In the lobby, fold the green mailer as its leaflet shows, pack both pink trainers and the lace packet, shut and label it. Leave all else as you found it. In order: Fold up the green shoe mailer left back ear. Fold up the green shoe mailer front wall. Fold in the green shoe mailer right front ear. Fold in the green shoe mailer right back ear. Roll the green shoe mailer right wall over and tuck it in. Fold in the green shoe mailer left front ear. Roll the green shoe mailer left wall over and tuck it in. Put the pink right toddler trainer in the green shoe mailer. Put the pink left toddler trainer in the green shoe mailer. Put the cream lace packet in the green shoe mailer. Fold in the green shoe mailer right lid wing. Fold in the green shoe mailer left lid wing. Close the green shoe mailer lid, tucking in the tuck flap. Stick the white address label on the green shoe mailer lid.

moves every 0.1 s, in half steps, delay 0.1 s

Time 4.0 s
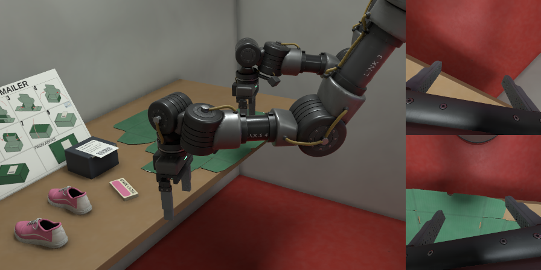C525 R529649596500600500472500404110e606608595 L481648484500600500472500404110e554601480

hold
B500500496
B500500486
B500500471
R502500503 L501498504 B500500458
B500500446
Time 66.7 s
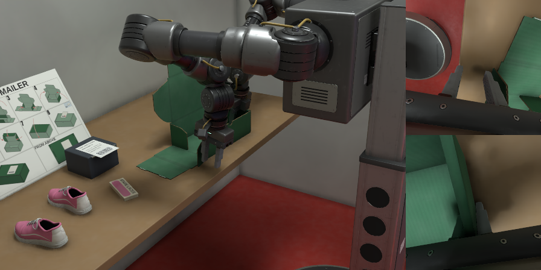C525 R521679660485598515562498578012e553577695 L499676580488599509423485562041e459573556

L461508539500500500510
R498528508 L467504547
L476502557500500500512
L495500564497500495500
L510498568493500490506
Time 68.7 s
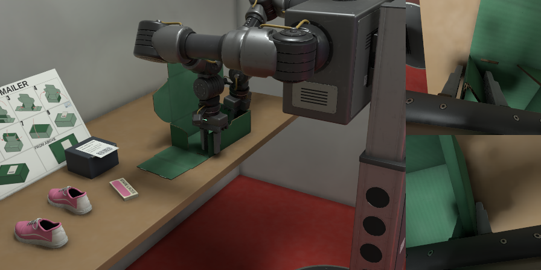C525 R521679660485598515562498578011e553577695 L499678609499600500422499563046e465577570

L459500443499504498490
L434490439499520498500e466476419
L406484438500540500475
L402486446500566500500
L415494454500584500486
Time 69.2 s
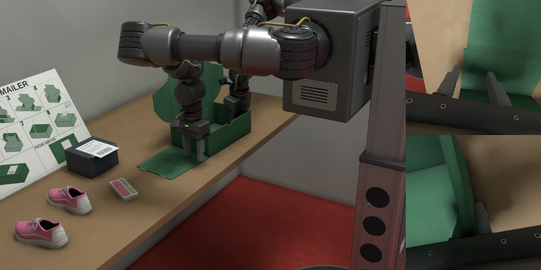C525 R521679660485598515562498578011e553577695 L484676594500600500432499573041e457573551

L426496463498594501500
L427496465498596501488e490496439
L431498463497598499500
L429498464499596498492e493506444
L429498464500598500500e496502452
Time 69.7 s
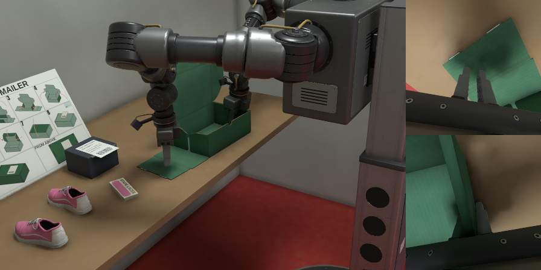C525 R521679660485598515562498578011e553577695 L465675583500600500502500600015e454570535

L437510468500590500495e496508459
L455530480500566500500e498520480
L477540494500536500500
L493532500498516501500
hold
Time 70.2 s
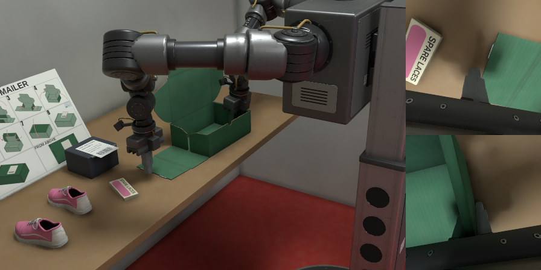C525 R521679660485598515562498578011e553577695 L452679576500600500561500579000e453573527

L498504504
L498502504
hold
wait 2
L501500504
hold
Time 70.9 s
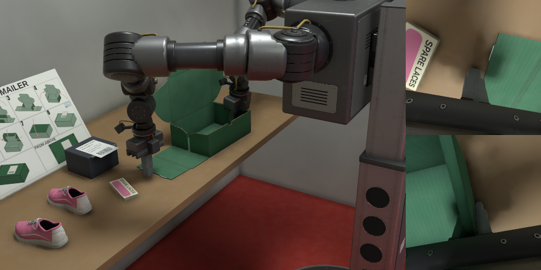C525 R521679660485598515562498578011e553577695 L452680576499600500563501578000e453574528

hold
hold
L501508509
L502514513
L503514515
L504508512
